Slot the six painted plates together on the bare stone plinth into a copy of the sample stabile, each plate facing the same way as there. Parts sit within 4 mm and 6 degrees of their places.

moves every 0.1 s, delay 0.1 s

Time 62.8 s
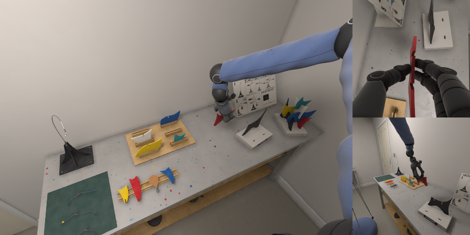C543 R576675443531589533548516413000t500490676i515513678m485512678e628538369 E485543

R569498489504499502500e562507450
R568501490504499502500e559513447
R568506489504498502500e554516447
R568512490504498502500t500522489e548517447
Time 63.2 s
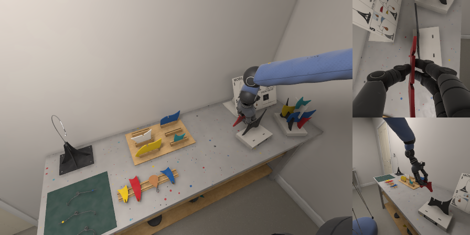C543 R605674440527588539549522416000t500490676i515513678m485512678e653540349 E485543

R564519490504499502500
R554530491503499501500
R545537493503499501500
R528538495
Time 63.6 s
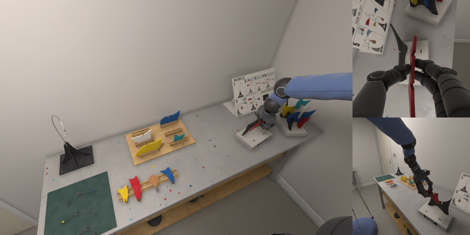C543 R631683437524587543550527418000t500490676i515513678m485512678e669548330 E485543

R514534496502499501500
R504525498
R501515498
R498506498
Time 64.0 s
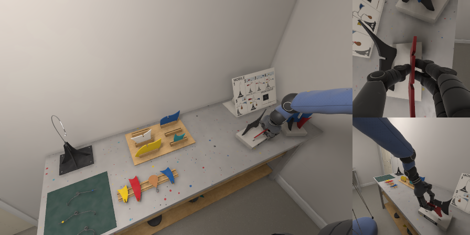C543 R639698436523586545550529419000t500490676i515513678m485512678e671553327 E485543

hold
hold
hold
hold
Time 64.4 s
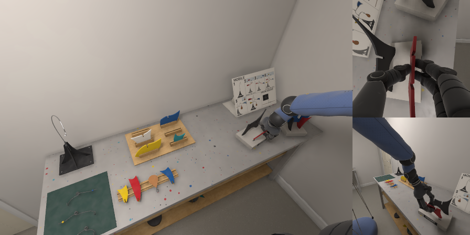C543 R639700436523586545550529419000t500490676i515513678m485512678e671554328 E485543

R499498500
R499498500
R498498500
hold
